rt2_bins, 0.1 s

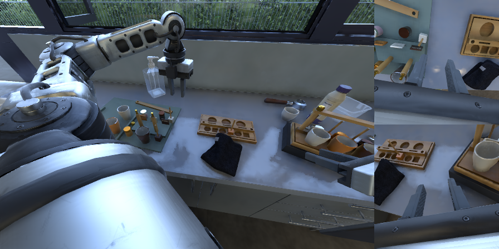R 502 -53 124, 40 71 -58, 87 -49 0, 41. L 363 409 180, 1 0 -100, 48 -88 1, 34. Base. Head 48 45. Camera 95 60 440, 48 52 -71, 74 -67 0

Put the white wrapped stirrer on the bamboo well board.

0 128 128 128 128 128 128 160 123 137 119 128 128 127 176 128 128 128 128 128
